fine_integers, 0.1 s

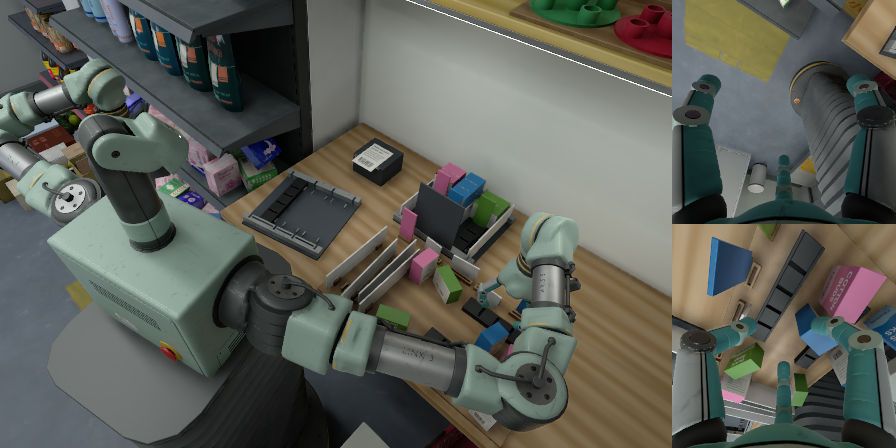R 392 -544 125, -1 1 -100, -97 23 1, 70, tips 0 -43 146, 37 21 146, -37 21 147. L 272 399 205, 0 0 -100, 68 -74 0, 142, tips 0 82 147, 71 -41 147, -71 -41 147. Base. Camera -200 -450 929, 57 32 -75, 50 -87 1
39167,-54440,12460,19527,-24593,-128,6965,0,-4272,14647,3696,2148,14649,-3736,2129,14695,27231,39934,20529,29260,11412,28,14210,0,8195,14660,7106,-4107,14654,-7107,-4107,14653,0,0,0

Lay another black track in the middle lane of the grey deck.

39175,-55500,7040,19211,-24829,4,6956,0,-4221,14628,3683,2150,14730,-3750,2126,14688,27236,39937,20521,29265,11413,10,14210,0,8202,14656,7109,-4106,14653,-7109,-4104,14653,10,5,1
